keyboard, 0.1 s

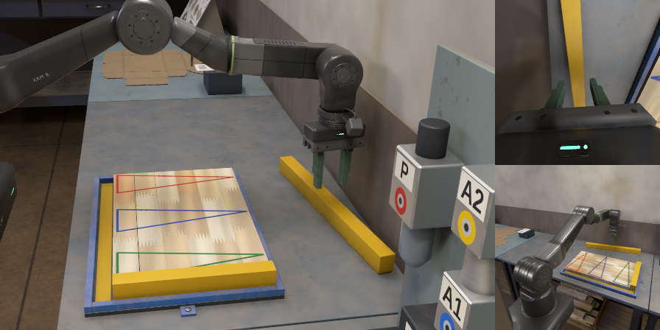R 177 538 1140, 0 100 -1, -94 0 -35, 44. Base. Camera 619, 1 41 91, 100 -2 0

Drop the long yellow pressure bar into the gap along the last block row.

-
